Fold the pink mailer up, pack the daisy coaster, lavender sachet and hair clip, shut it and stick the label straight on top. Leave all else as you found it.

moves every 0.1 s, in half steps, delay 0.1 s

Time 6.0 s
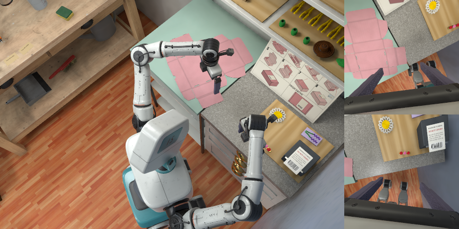C565 R545833359500600500536500407128e531779287 L508825438500600500537500407128e435776447

hold
R500496500 L500496500
R500486500e500486500 L500486500e500486500
R500474500e500472500 L500474500e500472500
R500464500e500462500 L500464500e500464500
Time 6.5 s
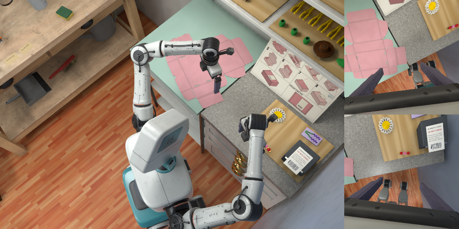C565 R545830359500600500536500407128e531776287 L508822438500600500537500407128e435773446

R500456500e498460502 L500456500e502460498
R500452500e498460502 L500452500e502458498
R500456500e500460500 L500456500e500460500
R500458500e500460500 L500458500e500458500
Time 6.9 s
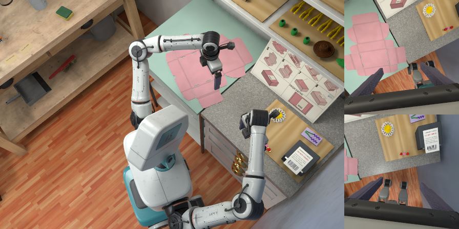C565 R545819359500600500536500407128e530767287 L508812437500600500537500407128e436764446

R500460500e500460500 L500460500e500458500
R500460500e500460500 L500460500e500460500
R500460500e500460500 L500460500e500460500
R500460500e500460500 L500460500e500460500
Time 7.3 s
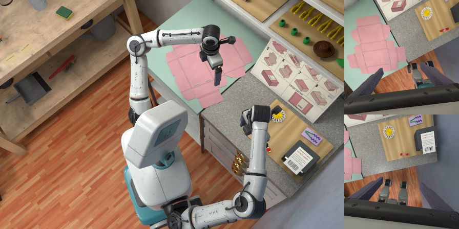C565 R545810359500600500536500407128e530758287 L508803438500600500537500407128e436754446

R500462500e500460500 L500462500e500460500
R500460500e500460500 L500460500e500460500
R500460500e500460500 L500460500e500460500
R500462500e500460500 L500462500e500460500
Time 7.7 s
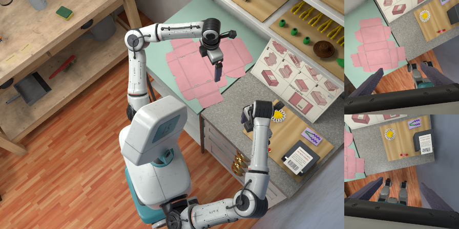C565 R545801359500600500536500407128e530749287 L508793438500600500537500407128e436745446

R500462500e500460500 L500462500e500460500
R500466500e502462498 L500466500e498462502
R500476500e504466497 L500476500e499468504
L500490500
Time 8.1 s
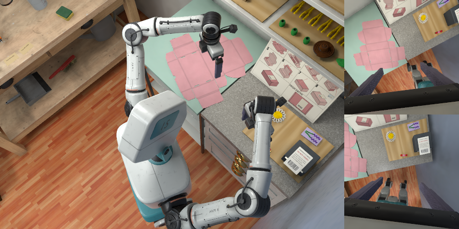C565 R545794359500600500536500407128e531740287 L508786437500600500537500407128e435737446

R500498500
hold
hold
hold
